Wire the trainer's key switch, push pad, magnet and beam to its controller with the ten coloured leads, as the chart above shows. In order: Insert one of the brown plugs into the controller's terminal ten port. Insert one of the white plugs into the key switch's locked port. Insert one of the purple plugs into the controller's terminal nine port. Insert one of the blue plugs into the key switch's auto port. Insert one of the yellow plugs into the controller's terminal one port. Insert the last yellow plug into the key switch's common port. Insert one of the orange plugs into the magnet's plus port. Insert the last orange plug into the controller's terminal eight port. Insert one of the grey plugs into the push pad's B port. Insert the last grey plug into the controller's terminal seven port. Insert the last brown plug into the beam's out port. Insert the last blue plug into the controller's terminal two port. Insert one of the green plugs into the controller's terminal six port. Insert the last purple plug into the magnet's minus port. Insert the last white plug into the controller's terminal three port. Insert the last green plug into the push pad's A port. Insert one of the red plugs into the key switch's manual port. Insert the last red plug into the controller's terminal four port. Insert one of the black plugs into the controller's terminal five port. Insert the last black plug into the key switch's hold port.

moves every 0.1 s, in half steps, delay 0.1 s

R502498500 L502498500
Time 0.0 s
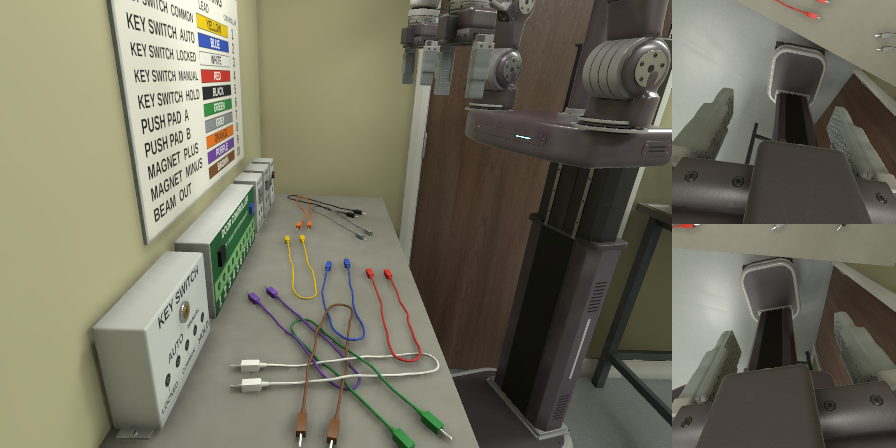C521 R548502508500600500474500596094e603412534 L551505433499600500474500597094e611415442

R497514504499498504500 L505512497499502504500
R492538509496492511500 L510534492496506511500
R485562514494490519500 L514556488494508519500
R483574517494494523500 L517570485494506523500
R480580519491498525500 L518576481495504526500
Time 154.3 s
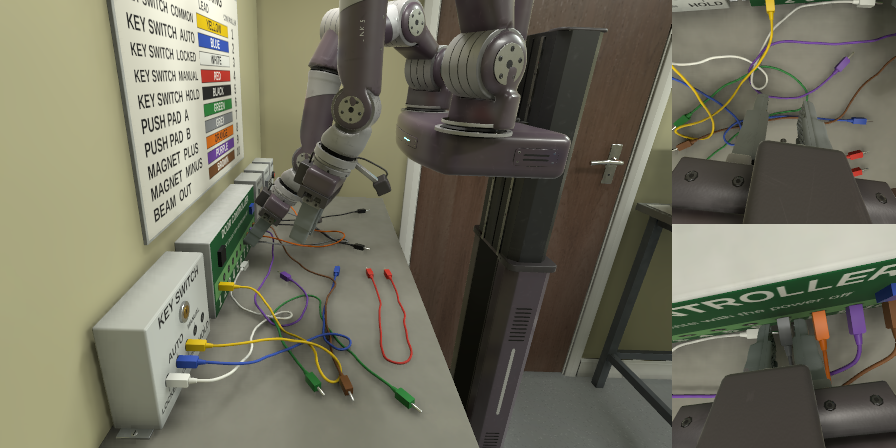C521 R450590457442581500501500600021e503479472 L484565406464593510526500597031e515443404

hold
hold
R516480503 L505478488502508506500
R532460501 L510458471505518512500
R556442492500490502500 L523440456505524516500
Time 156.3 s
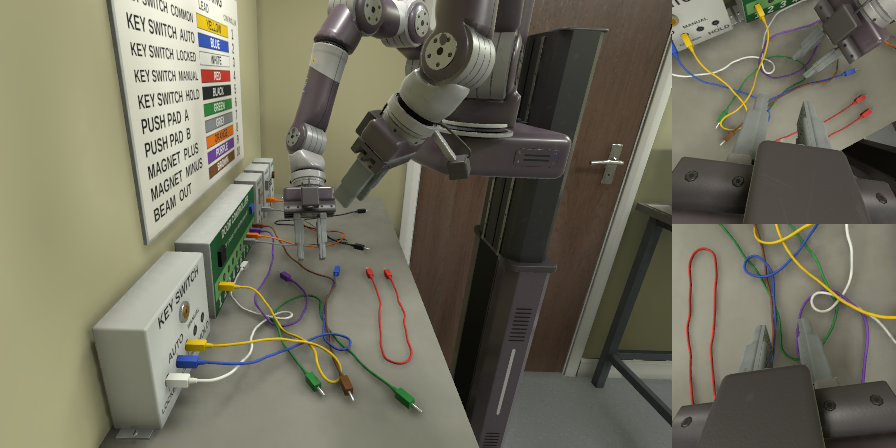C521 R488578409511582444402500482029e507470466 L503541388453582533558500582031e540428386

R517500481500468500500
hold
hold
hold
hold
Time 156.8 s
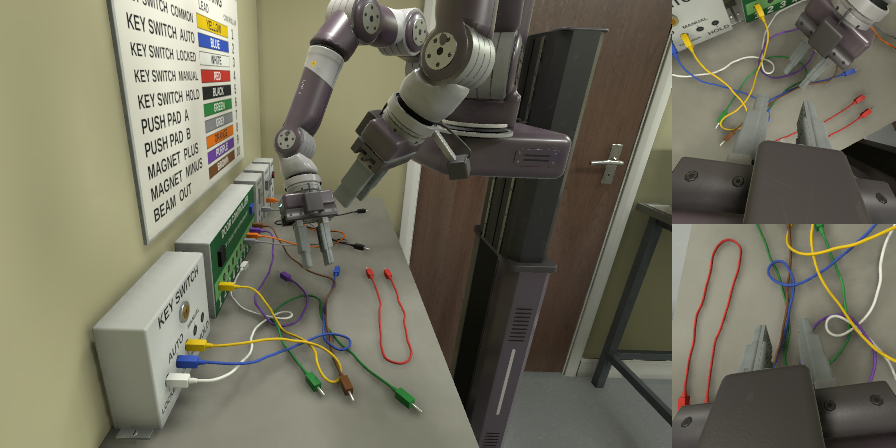C521 R491578405521582447407500463029e506474463 L503541388453582533558500582031e540428386

hold
L502498504
hold
R502498502
L502498504
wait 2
B497507500
B493520500
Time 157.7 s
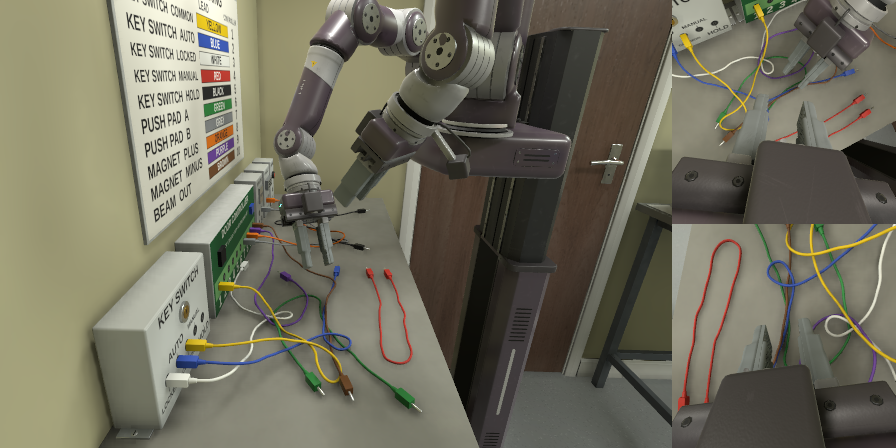C521 R491578405521582447407500463029e506474463 L503541388453582533558500582031e540428385

B489533500
B485543501
B482551501
B482552501
B483549501
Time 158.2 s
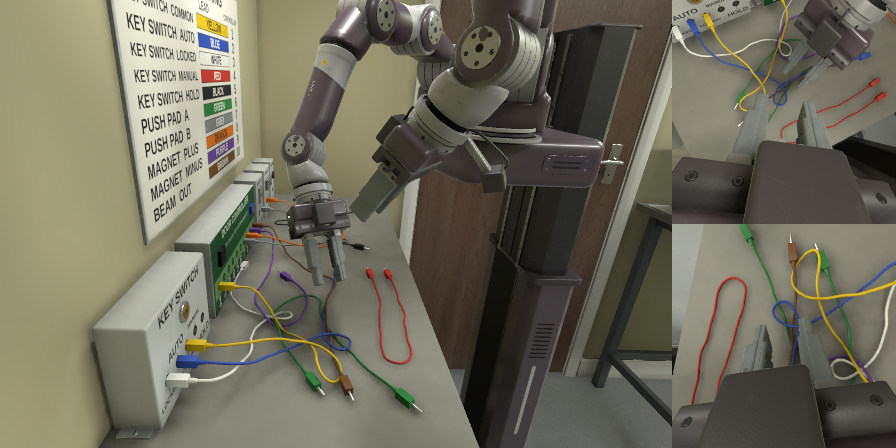C521 R498578384521582447407500463029e514474440 L511541367453582533557500582031e548428363

B485542501
B489531500
B494518500
hold
hold
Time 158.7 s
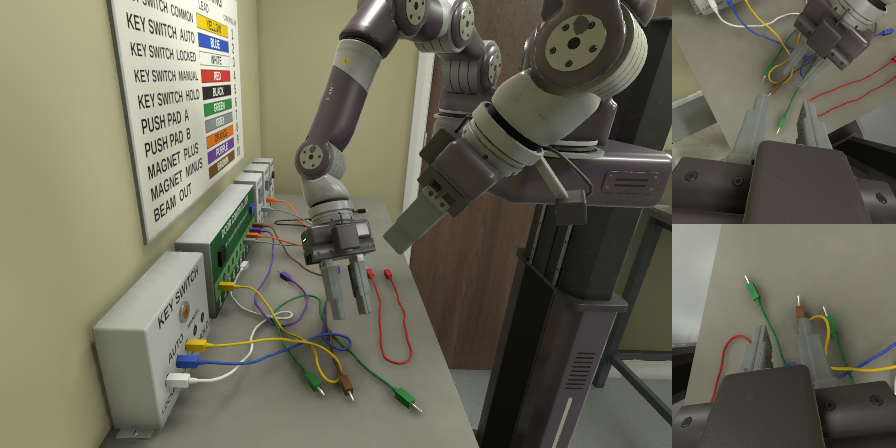C521 R504578366521582447407500463029e519474426 L517541350453582533557500582031e553428349

hold
hold
hold
hold
hold
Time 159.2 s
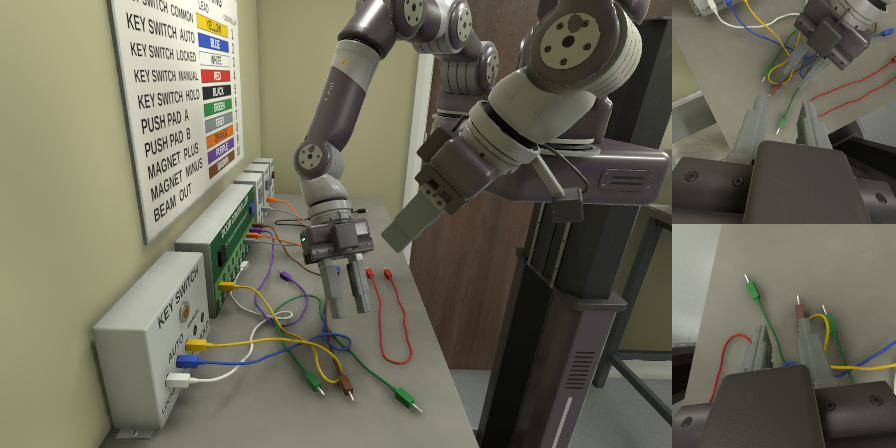C521 R504578367521582447407500463029e519474426 L516541351453582533557500582031e553428349

hold
hold
hold
R502516476500504500495
R502534450500508502490
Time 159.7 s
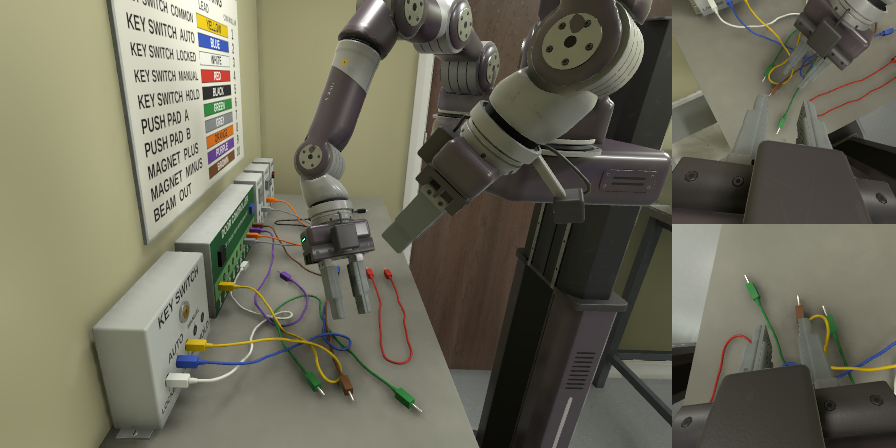C521 R504578367521582447407500464029e519476425 L516541351453582533557500582031e553428349

R504550444500508502500
R500558450500508502500
R501562466500506500500
R503556482498504500500
R502542494
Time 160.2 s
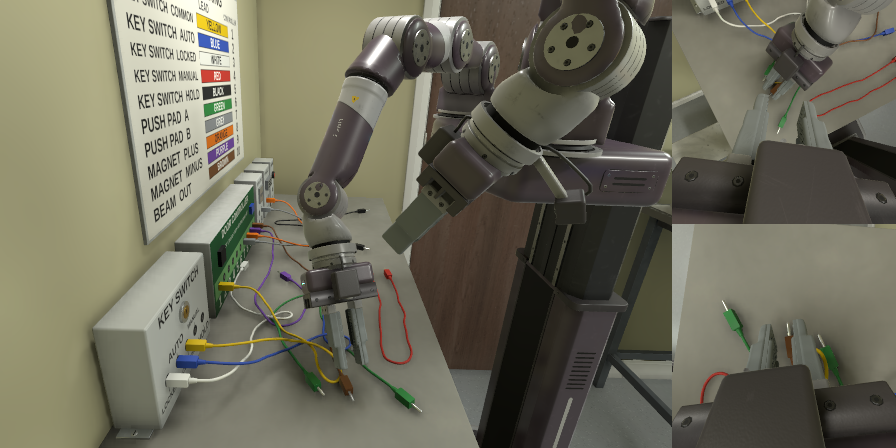C521 R504591355518582446405501469019e521490420 L516541350453582533557500582031e553428349

R502530500
R500520502
R500514504
R499508510
R497504516
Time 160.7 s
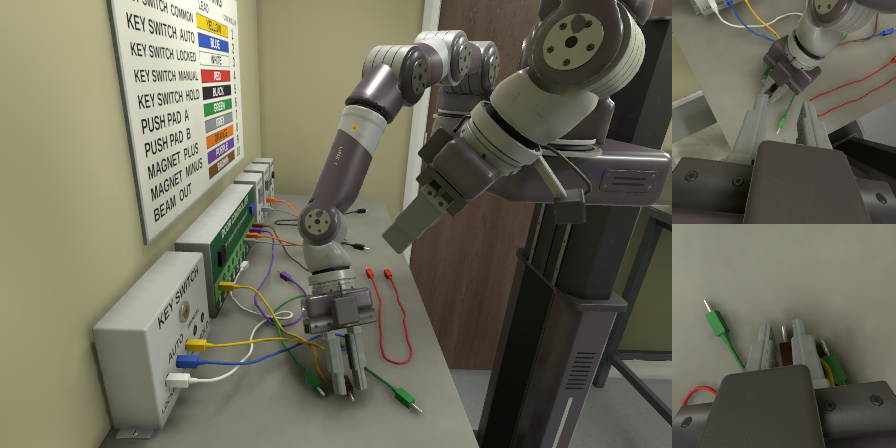C521 R504599354518582445405500469019e522499420 L516541351453582533557500582031e553428349

R497500518
R498498520
R496498520
R495500518
R499502512
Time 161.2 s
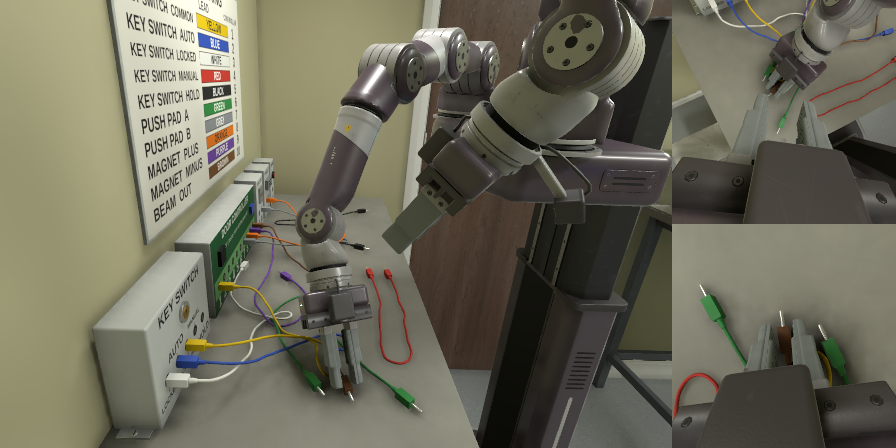C521 R502600358517582445405500470019e520498422 L516541351453582533557500582031e553428349

R500504506
R502504502
R502502502
hold
hold
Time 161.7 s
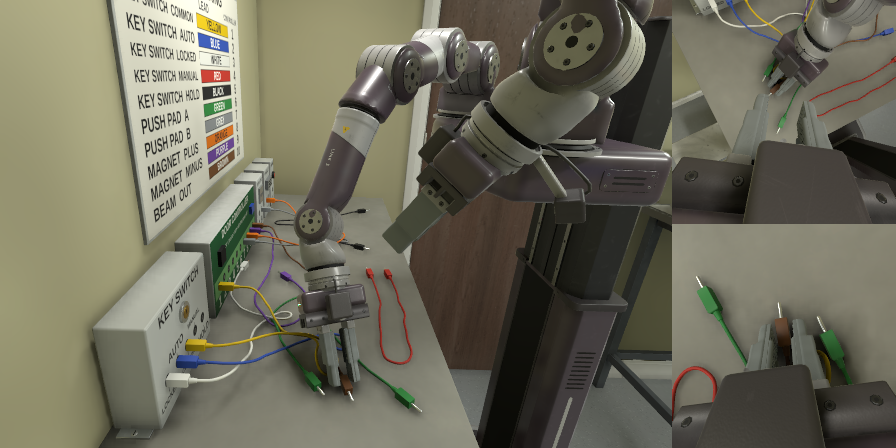C521 R502601359517582445405500469019e519499422 L516541351453582533557500582031e553428349

hold
R502502502500500500481
hold
hold
hold
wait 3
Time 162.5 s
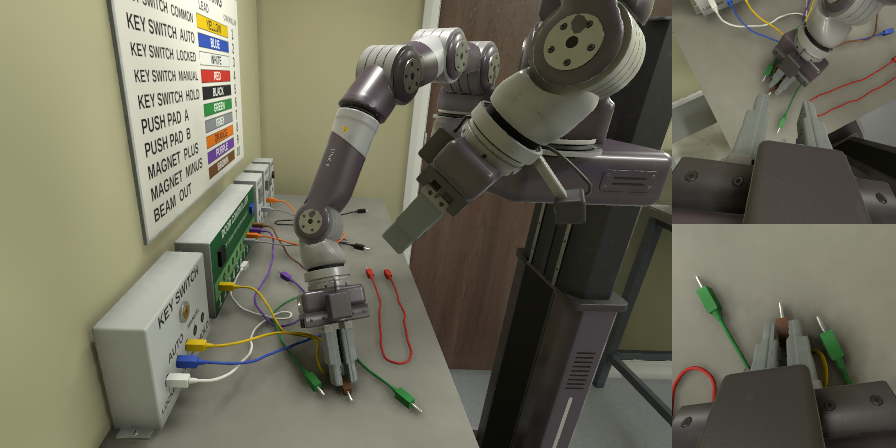C521 R502601359517582445405500469011e519499422 L516541351453582533557500582031e553428349

hold
hold
hold
R502498502
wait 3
R502498502500500500510
R502498502500500500509
hold
hold
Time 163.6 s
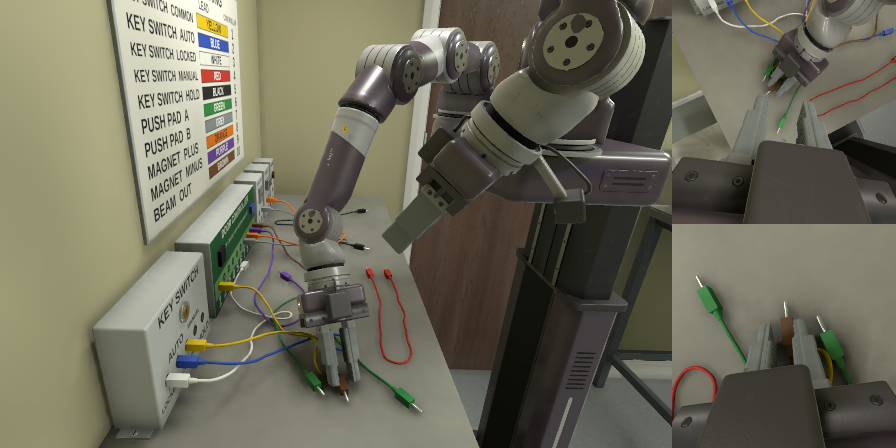C521 R502601359518582445405500469020e519499422 L516541351453582533557500582031e553428349

R500488504
R501464508
R497442518500502500503
R495436535
R490444551500500500504
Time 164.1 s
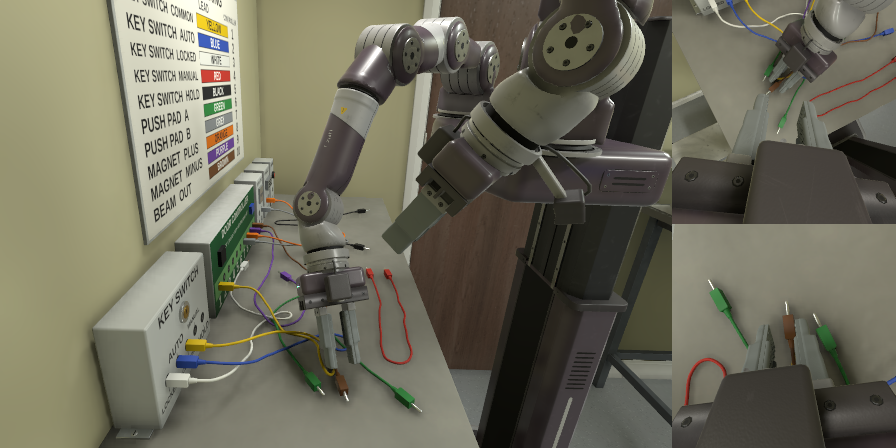C521 R501593362517582445405500470023e519491423 L516541351453582533557500582031e553428349

R485454563500500500500
R483466569500502500503
R483476571500502498500
R489484561
R495492536
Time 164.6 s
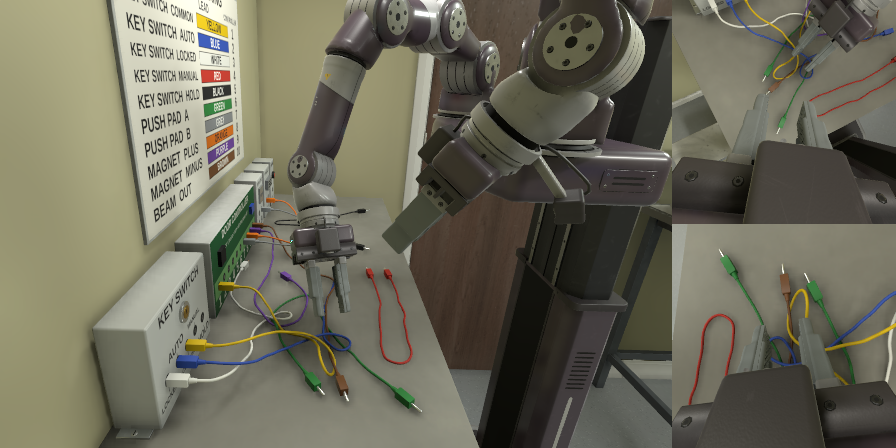C521 R496583379516582444404500472030e513476433 L516541351453582533557500582031e553428349

hold
hold
hold
R503498538500504500500
R504498574500508500500
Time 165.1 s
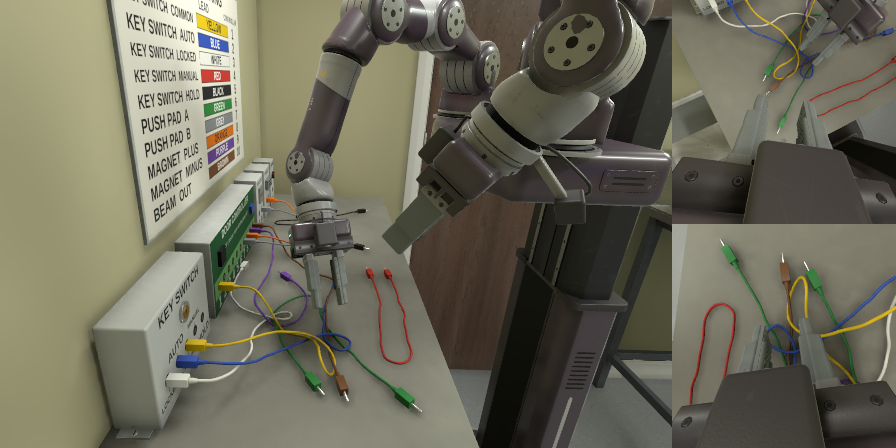C521 R496583383516582445404500472030e512475435 L516542350453582533557500582031e553428349

R505498600500512500500
R506498610500512500500
R506498612500510500500
R506498612500510500500
R506500612502510500500
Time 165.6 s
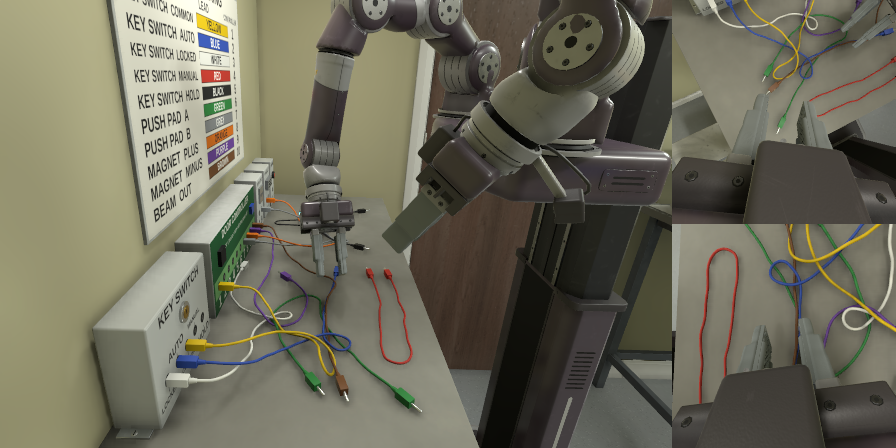C521 R497583408511582443402500481030e508470447 L516541351453582533557500582031e553428349

R506500610502510500500
R506500602500510500500
R507500588500510500500
R504500554
R503500520
